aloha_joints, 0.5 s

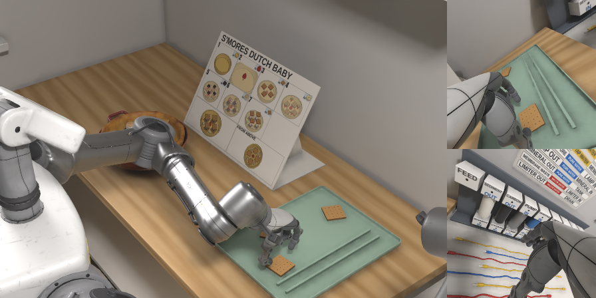R joints 63 71 -38 82 -116 79 -144, 714 -410 237, 0 0 -100, 97 -26 0, 104, tips 9 -10 133, 25 112 135, 7 113 135, -11 113 131. L joints 63 35 -75 118 32 -101 105, 598 44 41, 0 0 -100, -97 -26 0, 36, tips 13 -15 126, 16 -87 128, 7 -47 80, -11 -44 71. Torso joints 694. Base. Camera -81 -942 1163, 39 72 -57, 87 -48 -1
[1.091, 0.607, -1.306, 2.066, 0.560, -1.770, 1.837, 0.35, 0.013, -0.015, 0.126, 0.016, -0.087, 0.128, 0.007, -0.047, 0.080, -0.011, -0.044, 0.071, 1.103, 1.242, -0.672, 1.426, -2.019, 1.387, -2.519, 1.00, 0.009, -0.010, 0.133, 0.025, 0.112, 0.135, 0.007, 0.113, 0.135, -0.011, 0.113, 0.131, 0.694, 0.000, 0.000, 0.000]

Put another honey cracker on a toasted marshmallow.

[1.065, 0.599, -1.349, 2.035, 0.516, -1.728, 1.851, 0.34, 0.013, -0.015, 0.126, 0.016, -0.087, 0.128, 0.007, -0.047, 0.080, -0.011, -0.044, 0.071, 1.103, 1.242, -0.671, 1.426, -2.018, 1.388, -2.520, 1.00, 0.009, -0.010, 0.133, 0.025, 0.112, 0.135, 0.007, 0.113, 0.135, -0.011, 0.113, 0.131, 0.693, 0.000, 0.000, 0.000]
